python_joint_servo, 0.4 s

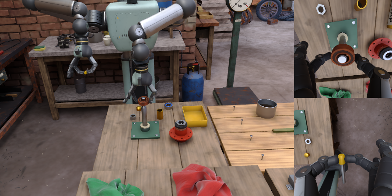R joints 137 55 -120 139 -74 8 -99, 437 -246 1040, 28 0 -96, -1 -100 -1, 8, tips 0 -16 129, 23 78 145, 0 9 131, -23 78 145. L joints 111 9 -116 78 -71 25 56, 593 47 959, 0 0 -100, 22 97 0, 45, tips 0 32 145, 23 -81 144, 0 -31 146, -23 -87 142. Torso joints 710. Base. Camera 1661 84 1544, -88 -2 -47, 1 100 -5
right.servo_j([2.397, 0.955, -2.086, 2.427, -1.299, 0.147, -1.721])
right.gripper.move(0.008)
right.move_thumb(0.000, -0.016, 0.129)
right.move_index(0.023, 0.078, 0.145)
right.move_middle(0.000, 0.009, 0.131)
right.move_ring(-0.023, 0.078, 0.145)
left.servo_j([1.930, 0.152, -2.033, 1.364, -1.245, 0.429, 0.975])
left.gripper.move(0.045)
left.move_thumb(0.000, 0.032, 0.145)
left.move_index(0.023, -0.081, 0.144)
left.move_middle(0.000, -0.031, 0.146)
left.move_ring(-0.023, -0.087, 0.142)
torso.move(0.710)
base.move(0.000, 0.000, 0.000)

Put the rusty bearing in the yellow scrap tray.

right.servo_j([2.394, 0.951, -2.086, 2.425, -1.298, 0.147, -1.719])
right.gripper.move(0.000)
right.move_thumb(0.000, -0.007, 0.124)
right.move_middle(0.000, -0.007, 0.120)
left.servo_j([2.106, 0.214, -2.097, 1.476, -1.224, 0.557, 0.921])
left.gripper.move(0.031)
left.move_thumb(0.000, 0.023, 0.143)
left.move_index(0.023, -0.080, 0.144)
left.move_middle(0.000, -0.016, 0.143)
left.move_ring(-0.023, -0.089, 0.140)
